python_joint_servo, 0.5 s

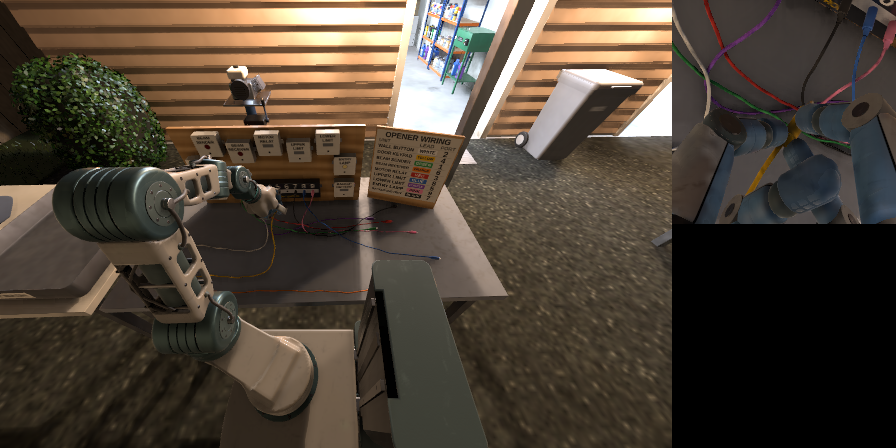R joints 25 63 5 122 12 24 105, 159 -498 152, -18 -46 -87, -93 36 0, 3, tips 0 -9 157, 25 0 158, 0 13 157, 24 0 99. Torso joints 576. Base. Head -90 48. Camera -60 84 727, 0 -67 -74, -100 0 0
arm.servo_j([0.436, 1.100, 0.096, 2.134, 0.215, 0.426, 1.830])
arm.gripper.move(0.003)
arm.move_thumb(0.000, -0.009, 0.157)
arm.move_index(0.025, 0.000, 0.158)
arm.move_middle(0.000, 0.013, 0.157)
arm.move_ring(0.024, 0.000, 0.099)
torso.move(0.576)
base.move(0.000, 0.000, 0.000)
head.move(-1.570, 0.838)

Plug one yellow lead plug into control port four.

arm.servo_j([0.470, 1.038, 0.185, 2.090, 0.052, 0.189, 1.629])
arm.gripper.move(0.000)
arm.move_thumb(0.000, -0.005, 0.154)
arm.move_middle(0.000, 0.006, 0.153)
arm.move_ring(0.023, 0.000, 0.099)
head.move(-1.569, 0.838)
